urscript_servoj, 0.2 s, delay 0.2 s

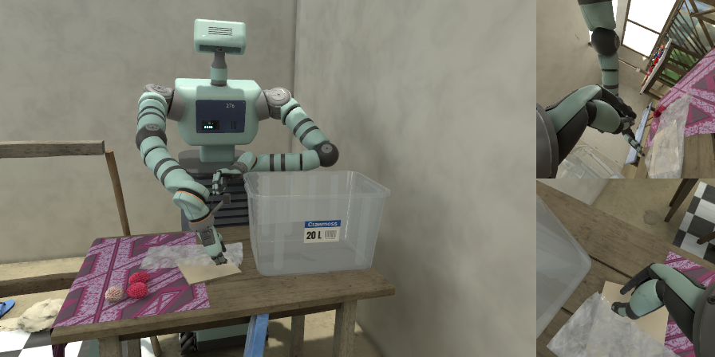R joints 84 23 -81 34 127 -72 55, 619 -62 660, -59 42 -69, 76 -1 -65, 10, tips 13 23 104, 13 55 106, 5 37 62. L joints 61 39 -93 131 -18 -78 96, 380 -49 768, 60 -36 -71, -38 66 -65, 0, tips 11 -37 103, 19 -42 105, 3 -42 106. Torso joints 144. Camera 1529 -192 1109, -93 26 -24, 26 97 2
servoj([1.4582, 0.4007, -1.4102, 0.5857, 2.2217, -1.2482, 0.9609]) # right
rq_move(224) # right
set_thumb([0.013, 0.023, 0.104]) # right
set_index([0.013, 0.055, 0.106]) # right
set_middle([0.005, 0.037, 0.062]) # right
servoj([1.0692, 0.6747, -1.6231, 2.2882, -0.3055, -1.3576, 1.6804]) # left
rq_move(255) # left
set_thumb([0.011, -0.037, 0.103]) # left
set_index([0.019, -0.042, 0.105]) # left
set_middle([0.003, -0.042, 0.106]) # left
set_torso([0.144])

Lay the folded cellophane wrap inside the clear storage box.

servoj([1.4987, 0.5899, -1.5020, 0.8248, 2.2857, -1.3117, 1.0660]) # right
set_thumb([0.012, 0.023, 0.104]) # right
set_middle([0.005, 0.036, 0.062]) # right
servoj([1.0700, 0.6750, -1.6219, 2.2922, -0.3026, -1.3610, 1.6779]) # left
set_thumb([0.011, -0.038, 0.102]) # left
set_index([0.019, -0.041, 0.105]) # left
set_middle([0.003, -0.040, 0.105]) # left
